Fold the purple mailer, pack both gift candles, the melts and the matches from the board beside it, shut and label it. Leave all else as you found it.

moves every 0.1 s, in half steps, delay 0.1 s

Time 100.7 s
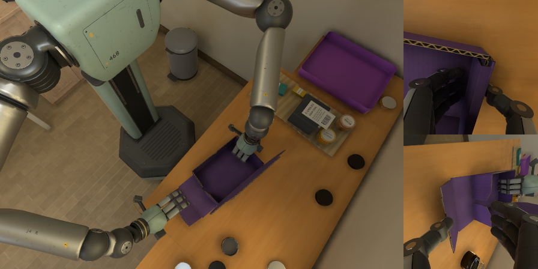C569 R481717270560563549548422540058t500464645i523539646m500539646r477540646e374631258 L546733322501600497570501571029t500524645i523478646m500478647r477478647e552624388

R541484536t500498501 Li500481504m500496501
R511486511t500495501 Li500481504
R472482477t500493500
R443502453t500493500 Lm500498501
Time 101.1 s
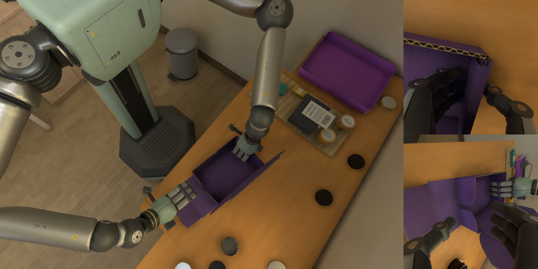C569 R487712276561562550547421540056t500466645i523539646m500539646r477540646e376631258 L546733322501600497570502571030t500524645i523477646m500476647r477478647e552624388

R434534448
R453568463e503512500 Lm500499501
R486584485t500498500e528524493
R521564514 Li500482505
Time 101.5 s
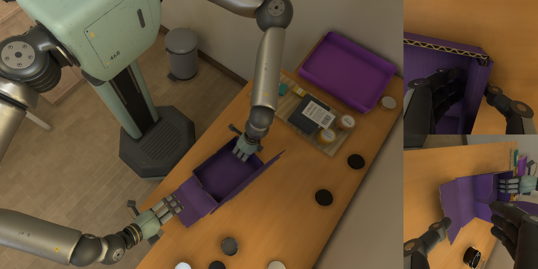C569 R475719265561561550547421539062t500460645i523539646m500539646r477540646e371631259 L546733322501600497570501571030t500524645i523478646m500477647r477478647e552624388

R544532537
R549494540
R539470533 Lm500499502
R534452527 Li500481505
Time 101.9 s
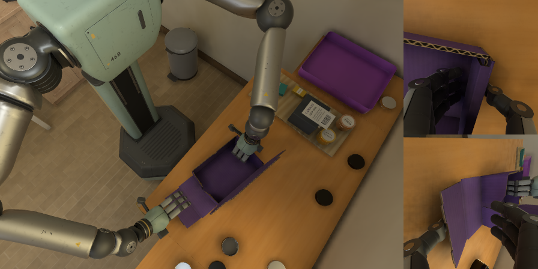C569 R482727271561561551546421539063t500459645i523539646m500539646r477540646e378635258 L546733322501600497570502571029t500524645i523478646m500477646r477478647e552624388

R530444525
R535440528
R540442532 Lm500498501
R547448537 Li500480505
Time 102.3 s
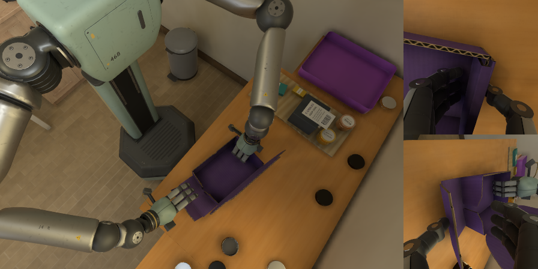C569 R488716276561561550547421540065t500457645i523539646m500539646r477540646e378632257 L546733322501600497570501571028t500524645i523479646m500478647r477478647e552624388

R549456540t500502500
R549468540e537494492 Li500479505
R546482540
R531492527t500503500
